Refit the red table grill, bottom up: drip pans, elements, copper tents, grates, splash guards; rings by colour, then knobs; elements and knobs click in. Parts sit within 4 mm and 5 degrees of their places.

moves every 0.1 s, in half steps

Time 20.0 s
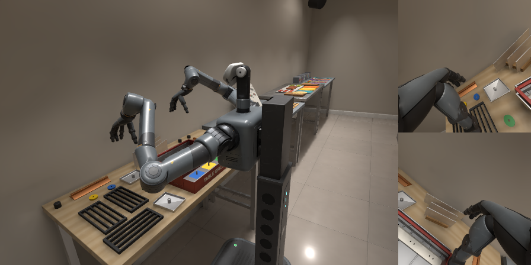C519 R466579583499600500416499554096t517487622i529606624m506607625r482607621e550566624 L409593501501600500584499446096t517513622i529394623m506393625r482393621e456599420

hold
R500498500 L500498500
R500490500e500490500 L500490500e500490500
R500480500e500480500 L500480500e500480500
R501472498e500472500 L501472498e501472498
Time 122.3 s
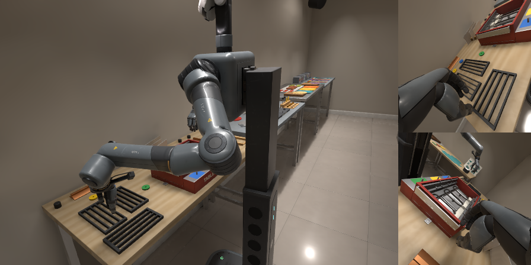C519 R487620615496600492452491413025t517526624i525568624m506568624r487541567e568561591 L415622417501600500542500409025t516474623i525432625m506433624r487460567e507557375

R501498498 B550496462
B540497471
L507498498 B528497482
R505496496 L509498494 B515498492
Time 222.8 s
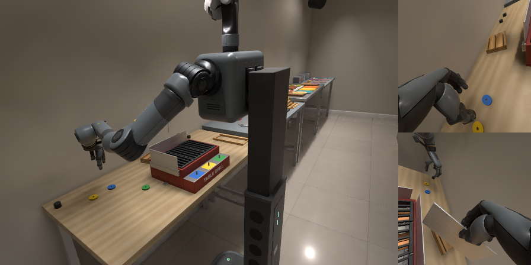C519 R449586591490600500401490488000t516541623i524556624m506555625r486542556e563567582 L372623499501600500532499405052t517488624i527419625m506419624r487460566e442564415

R584490495498460499500
R584494495498460499500
R584496495498462499500
R582496494499462502500
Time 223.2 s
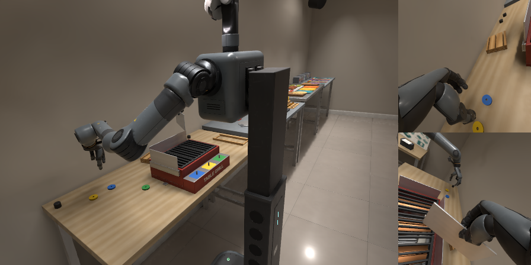C519 R469584589491600497410491457000t516541623i524556624m506555625r486542556e576563582 L372623499501600500532499405052t517488624i527419625m506419624r487460566e442564415

R582496494499462502500
R584498495498462499500
R582500494498462499500
R576510495498464499500
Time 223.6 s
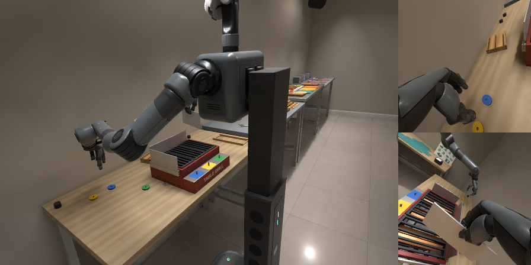C519 R484584588491600495424490436000t516541623i524556624m506555625r486542556e587560580 L373623499501600500532499405052t517488624i527419625m506419624r487460566e442564415

R571520495498468499500
R560536497498472499500
R547552497498478499500
R530570500498486499500
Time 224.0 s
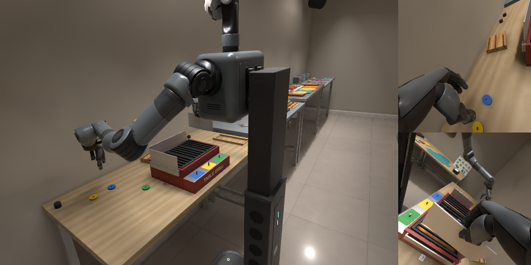C519 R499591587493599493441490420000t516541623i524556624m506555625r486542556e593560577 L373623499501600500532499405052t517488624i527419625m506419624r487460566e442564415

R516582499
R508576499500498500500
R503558500
R501532498
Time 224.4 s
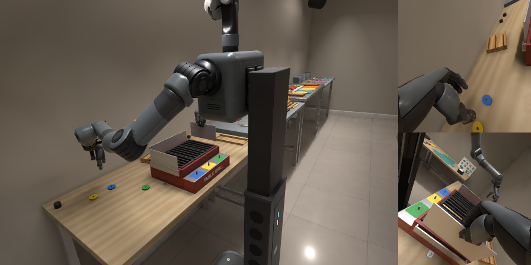C519 R501607587493599492444489418000t516541623i524556624m506555625r486542556e594564573 L372623499501600499532499405052t517488624i527419625m506419624r487460566e442564415

hold
Rt505529485i499484492m500483490
hold
R500500500
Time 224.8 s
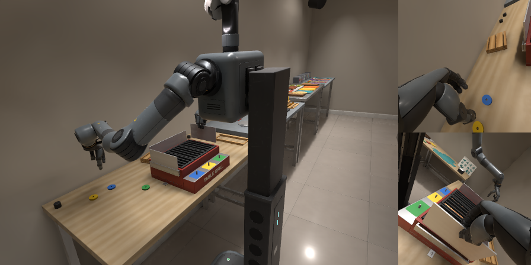C519 R501608586493599492444490418000t516541623i524555624m506554625r486542556e594564573 L373623499501600499532499405052t517488624i527419625m506419624r487460566e442564415

R499510502501496498500
R499520502503492500500
R499518502
R498510499
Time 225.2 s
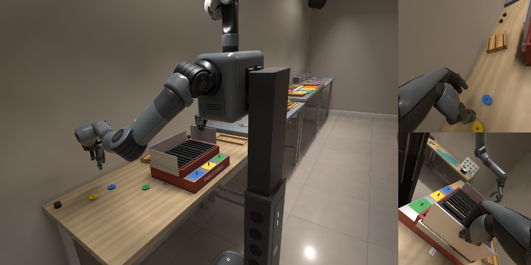C519 R501612587494600493447491416000t516541623i524555624m506554625r486542556e593565573 L372623499501600499532499405052t517488624i527419625m506419624r487460566e442564415

R498504496
R498500493
R496498492
R494498491
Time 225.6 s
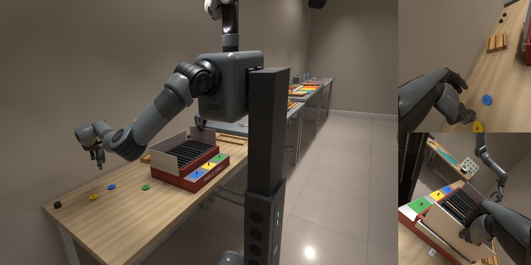C519 R500613586494600493447491416000t516541623i524556624m506554625r486542556e593565573 L373623499501600499532499405052t517488624i527419625m506419624r487460566e442564415

R502502491504500505500
R509506492507500510500
R514504491
R515502494
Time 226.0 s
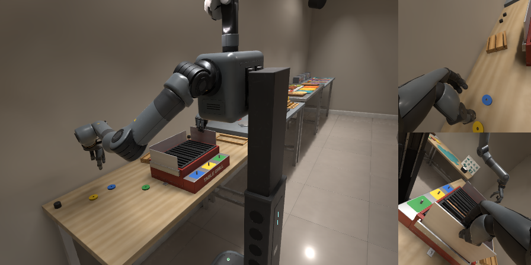C519 R501614584490599496447491416000t516541623i524556624m506554625r486542556e596565571 L372623499501600499532499405052t517488624i527419625m506419624r487460566e442564415

R508506499498500499500
R498510503495500496500
hold
hold
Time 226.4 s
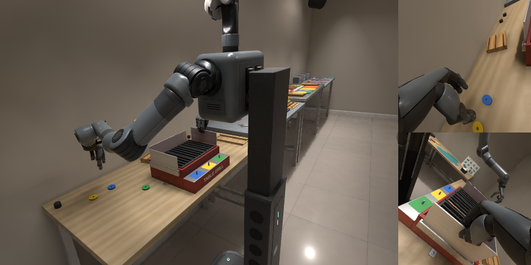C519 R502615584491599494447490416000t516541623i524556624m506554625r486542556e595565571 L372623499501600499532499405052t517488624i527419625m506419624r487460566e442564415

hold
hold
hold
R496508505498500496500
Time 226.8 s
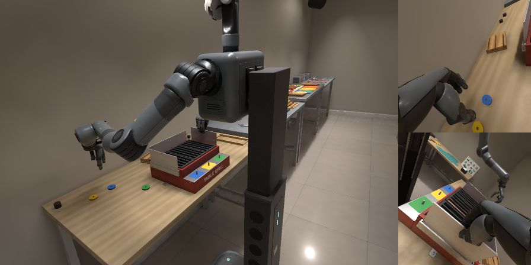C519 R502615584491599494447490416000t516541623i524556624m506554625r486542556e595565571 L373623499501600500532499405052t517488624i527419625m506419624r487460566e442564415

R494516508496500495500
R495518506
R500516503498500499500
R502510501t504529486i499484493
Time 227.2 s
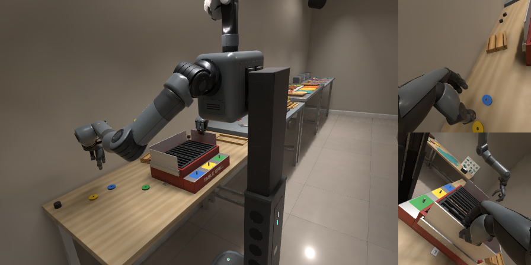C519 R501619585493599492447490416000t516541623i524556624m506554625r486542556e593566572 L372623499501600499532499405052t517488624i527419625m506419624r487460566e442564415

R500506500
hold
hold
hold
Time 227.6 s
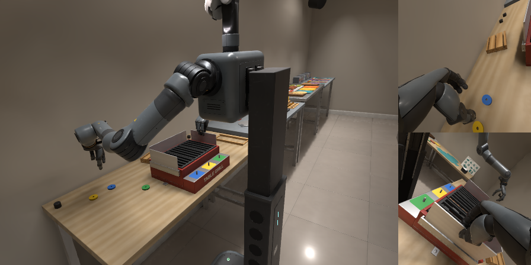C519 R501620586493599492447490416000t516541623i524556624m506554625r486542556e592567572 L373623499501600500532499405052t517488624i527419625m506419624r487460566e442564415

Li500498500m500501500
Lt500506501i501493501m500510497
Lt500515501i502484501m500528480
Lt500521499i502481499m500534462
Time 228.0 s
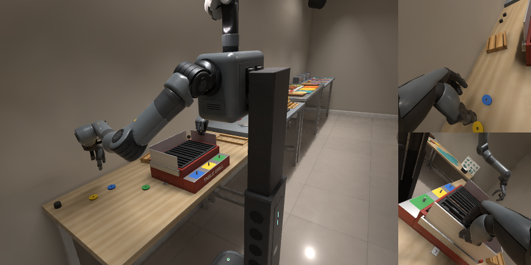C519 R501620586493599492447490416000t516541623i524556624m506554625r486542556e593567572 L373623499501600499532499405055t517491624i527414626m506425622r487460566e442564415

Lt500519497i502484497m500524458
Li501491498m500510472
hold
Lm500501495
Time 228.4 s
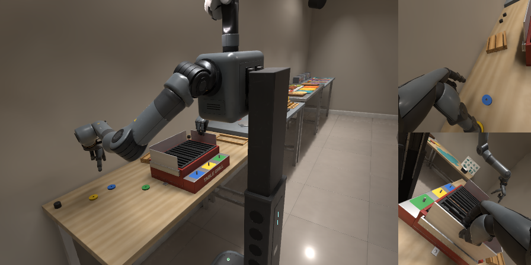C519 R501620586493599492447490416000t516541623i524556624m506554625r486542556e593567572 L373623499501600500532499405070t517512622i529394624m506456577r487460566e442564415

Lm500500498
hold
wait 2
R500500500t504526489i499485494m500484491 L500490503500498500500t500495501i500501500
Rt502512496i499493498m500493497 L501484506500498503500t500487502i499506501
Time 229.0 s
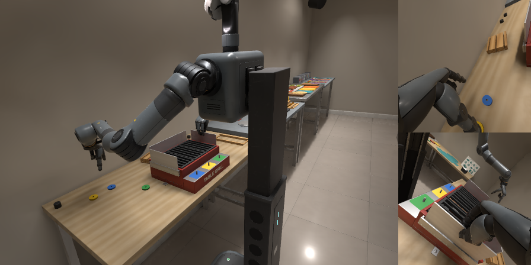C519 R501620586493599492447490416000t516540623i524556624m506554625r486542556e593567572 L372622499501600500533499406067t517510622i529396624m506456575r487460566e442564415

Rt500500499i500501500m500501500 L500506513499496504500t500484499i499511501
R502496501t500499500 L500540520498496506500t500485495i499514499
R500480500t500499500i500502500m500502500 L500572527498494509500t500487489i499512495
R499460502t500501500i500500499m500500499 L500592530499492512500t500491489i499512489
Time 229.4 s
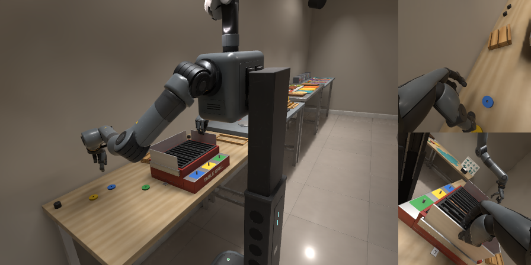C519 R501617586493599492447490416003t516538624i524558624m506556625r486542556e593566572 L372632504496600499536500407039t517490616i527413622m506456575r487460566e443567419

R501444508501502498500t500500499i500502500m500501500 L503602530499492512500t500496493i499510486
R501440518501508498500t500492499i501507500m500507500r500499503 L504600525499494512500t500497494i500504493
R500454540501518498500t500486500i501514501m500513500r500498506 L502584517498496509500t500500499i500500499
R502474561501526498500t500482501i502517501m500517500r500498508 L501562508t501493498i500504501m500500498r500500499
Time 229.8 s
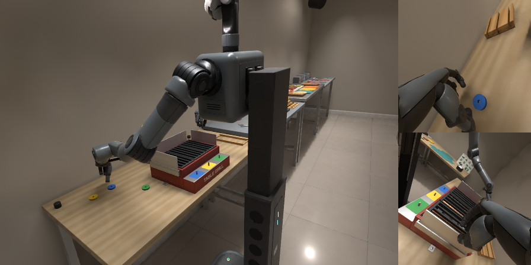C519 R502607590494600494441492420015t516532623i525564624m506563625r487541559e594563574 L373649508490599497540502408032t517487609i527420612m506456575r487460566e447574429

R501494578502532497500i501511500 L499534504t500499499i500502497m500500499r500500501
R503508587504534495500i500504500r500500504 Lt500495499i500505498m500500499r500500499
R502514588504536495500r500500503 Lt500492499i499508498m500500497r500500497
R503516587504538495500 L501500498t500502500i500499499m500500501r500500501
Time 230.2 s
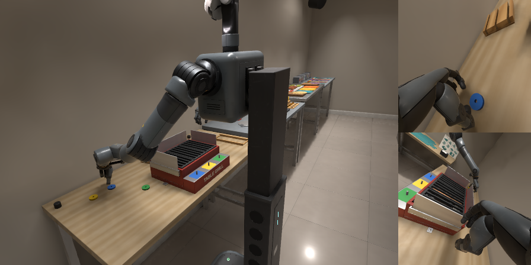C519 R502608610496600497421495439039t516519624i526575625m506575625r487540566e592562576 L372654509489599497540502408021t517480608i526427610m506456573r487460564e447574432

R503516587504538495500 Lr500500502
R503520587504536495500 Lr500500502
R502532581504532495500
R501544568504528495500 Li500499500
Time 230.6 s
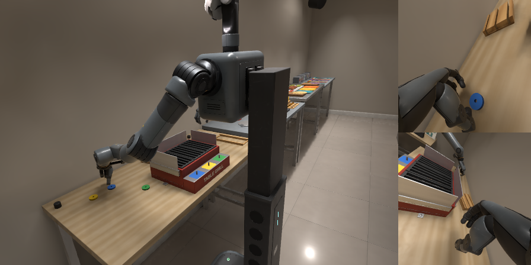C519 R503613628499600499408499461039t516519624i526574625m506575625r487540567e588562579 L373654509489599497540502408030t517485609i527422609m506456575r487460567e447574431

R502552544502518497500
R502550521501510498500
R501532506
hold
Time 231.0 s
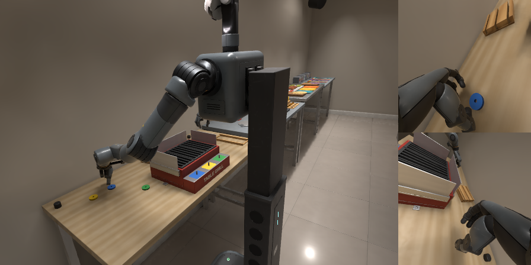C519 R503622633500600500405500468039t516519624i526574625m506575625r487540567e584564579 L373654509489599497540502408030t517485609i527422609m506456575r487460567e447574431

hold
hold
hold
L500516500
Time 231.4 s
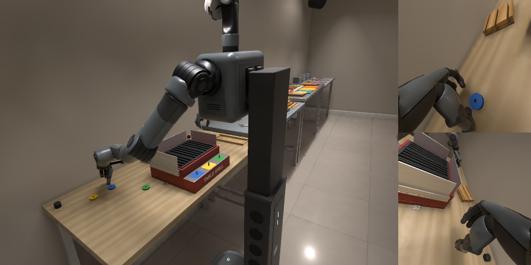C519 R503621633500600500405500468039t516519624i526574625m506575625r487540567e584564579 L372654509489599497540502408030t517485609i527422609m506456575r487460567e447574431

L500532500
L503542500
L502542501
L500536500
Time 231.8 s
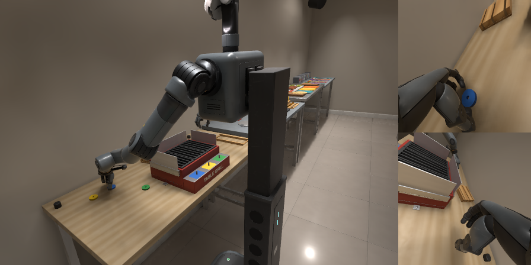C519 R503621633500600500405500468039t516519624i526574625m506575625r487540567e584564579 L373663508489599497540502408030t517485609i527422609m506456575r487460567e447575436

L502524501
hold
hold
hold
Lt500496499i500505499
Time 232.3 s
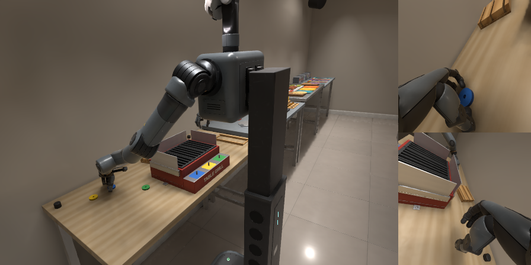C519 R503621633500600500405500468039t516519624i526574625m506575625r487540567e584564579 L373664508489599497540502408030t517485608i527422609m506456575r487460567e447575439

L500502500
hold
Lt500496500i500505500
Lt500496500
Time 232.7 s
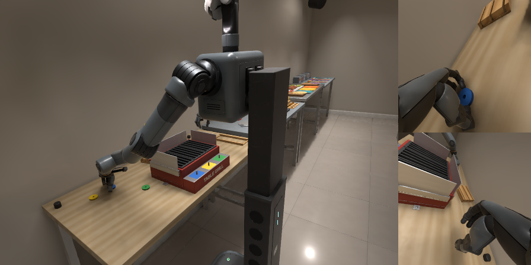C519 R503621633500600500405500468039t516519624i526574625m506575625r487540567e584564579 L373665508489599497540502408024t517482608i526427609m506456575r487460567e447575439

Lt500501500i500500501
Lt500499499i500502499m500500498r500500498
Lt501498499m500500497r500500497
Lt501495499i500504499r500500497
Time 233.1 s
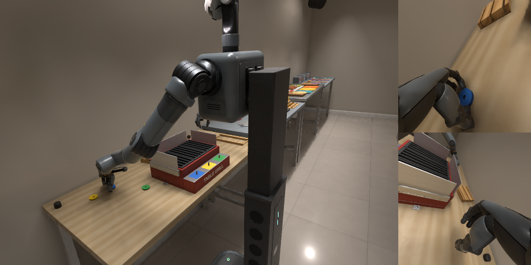C519 R503621633500600500405500468039t516519624i526574625m506575625r487540567e584564579 L373665508489599497540502408023t517481607i526428609m506456573r487460565e447575439

Lm500500497r500500497
Lm500500497r500500497
Li500504499m500500497r500500497
Lm500500497r500500497
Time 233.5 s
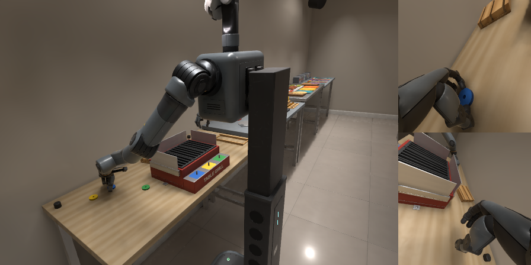C519 R503621633500600500405500468039t516519624i526574625m506575625r487540567e584564579 L373665508489599497540502408022t517480607i526428609m506456570r487460561e447575439

L500496500m500500497r500499498
L498490499
L498484499m500500497r500499499
L501482498
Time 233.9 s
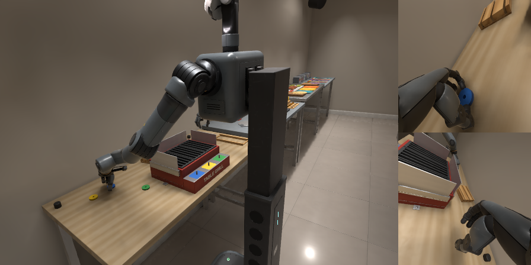C519 R503622633500600500405500468039t516519624i526574625m506575625r487540567e584564579 L373663509489599497540502408022t517480608i526428609m506456566r487459559e447575438

L501476498
L500468500
L504452501
L511428498500502500500
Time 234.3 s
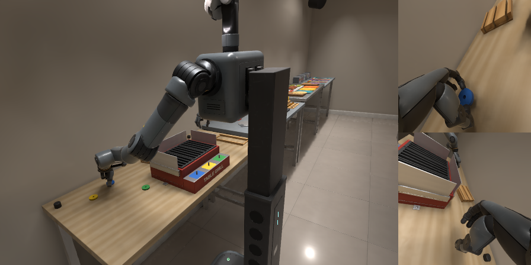C519 R503622633500600500405500468039t516519624i526574625m506575625r487540567e584564579 L373656509489599497540502408021t517480608i526429609m506456565r487459559e448575432

L522410497500508500500
L534406495500512500500t500496499i500503499r500499499
L548412496500516500500
L560418497500520500500
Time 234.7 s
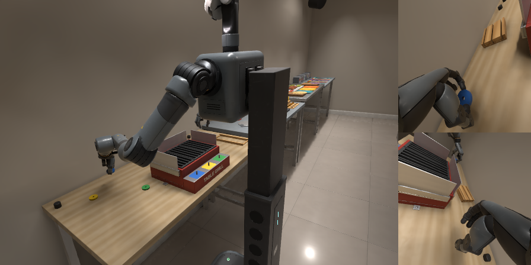C519 R503621633500600500405500468039t516519624i526574625m506575625r487540567e584564579 L380637508488599498532502405020t517479607i526430608m506456565r487458558e448573419

L572428497498524499500i500504499
L582436497498526499500
L590446497500530497500
L595452496500532497500
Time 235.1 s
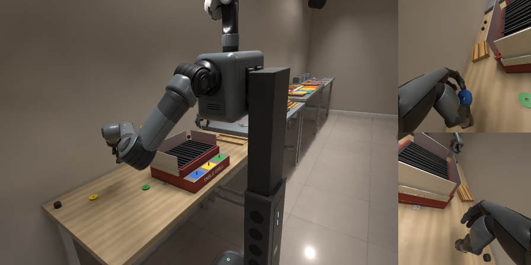C519 R503622633500600500405500468039t516519624i526574625m506575625r487540567e584564579 L397623507488599500514502401019t517479608i526429608m506456565r487458558e450569407

L601460495501532498500
L602468496501534498500
R500500500 L604474495500536497500
L605478496498536499500
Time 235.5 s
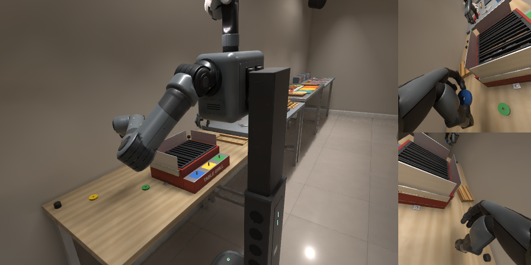C519 R503621633500600500405500468039t516519624i526574625m506575625r487540567e584564579 L419615506489599504490502401019t517479608i526429608m506456565r487458558e452565399

L607482497498534499500
L607484497500534497500
L605484496500536497500
L606486494500536497500e507498490
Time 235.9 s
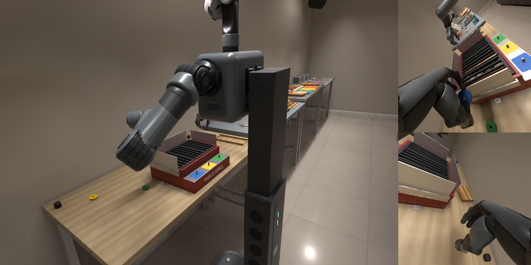C519 R503622633500600500405500468039t516519624i526574625m506575625r487540567e584564579 L442611506490599506465502406019t517479608i526429608m506456565r487458558e453562394

L606492494500534497500
L607496497500534500500
L604504498500534500500
L600514497498534499500e519528512
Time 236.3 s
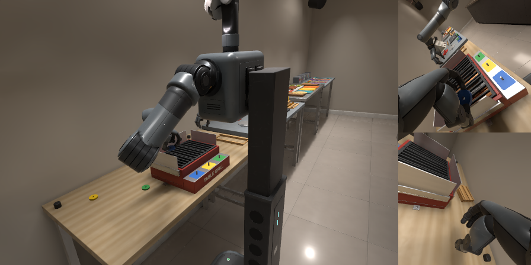C519 R503621633500600500405500468039t516519624i526574625m506575625r487540567e584564579 L465610505492599508442502418019t517479608i526429608m506456565r487458558e455563394

L591526495500530497500e545546513
L582536497501526498500e543542512
L570548497500522500500e527528510
L558558499500518500500
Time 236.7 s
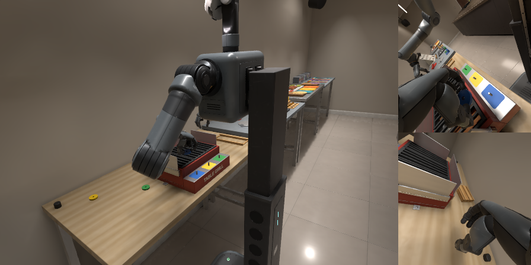C519 R503622633500600500405500468039t516519624i526574625m506575625r487540567e584564579 L483617504494599510427502432019t517479608i526429608m506456565r487458558e463571397

L546568499500514497500
L534580498498512499500
L522578497500508500500
L514566498
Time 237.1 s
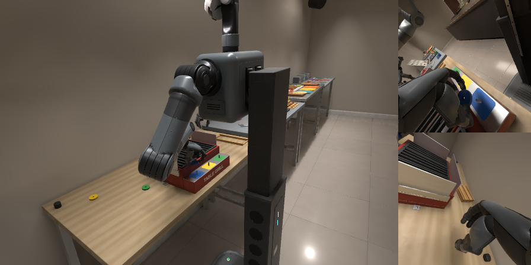C519 R503622633500600500405500468039t516519624i526574625m506575625r487540567e584564579 L491633504496599510421502439019t517479608i526429608m506456565r487458558e466575399

L506544499
L501520498
hold
hold
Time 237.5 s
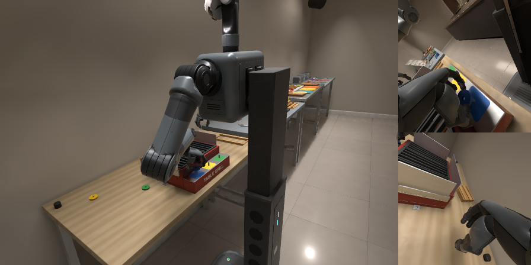C519 R503622633500600500405500468039t516519624i526574625m506575625r487540567e584564579 L491639503496599510421503439019t517479608i526429608m506456565r487458558e467576400

hold
L503502500495500504500
L504504498491500508500
L505506496490500510500
